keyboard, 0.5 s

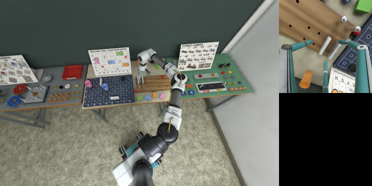R 29 945 685, 0 100 0, -99 0 -11, 105, tips 0 -59 199, 51 30 199, -51 30 200. Base. Head -36 62. Camera 1031, 0 89 46, 100 0 0

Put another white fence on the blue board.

> f29 s1 x45 thumb 0 20 0 index -16 -9 0 middle 15 -9 0
